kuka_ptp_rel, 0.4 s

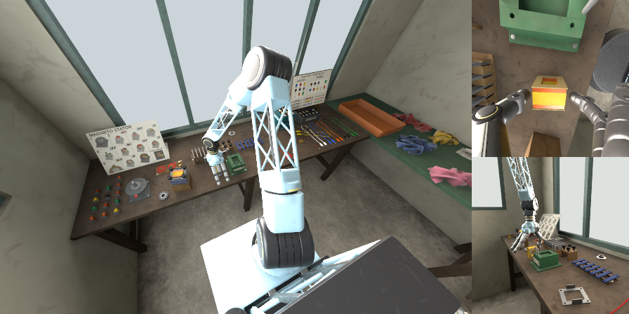R joints 21 47 30 116 -47 30 -139, 636 29 69, 0 0 -100, -100 -4 0, 73, tips 0 -50 176, 30 121 161, 0 46 178, -30 121 161. Torso joints 557. Camera 11 171 925, 59 -27 -76, -42 -91 0

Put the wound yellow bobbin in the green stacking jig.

GRIP(43.6)
SET_thumb({thumb_x 0.0, thumb_y 6.8, thumb_z -0.8})
SET_index({index_x 0.0, index_y -1.9, index_z 2.3})
SET_middle({middle_x 0.0, middle_y -10.2, middle_z -1.4})
SET_ring({ring_x 0.0, ring_y -2.4, ring_z 2.2})
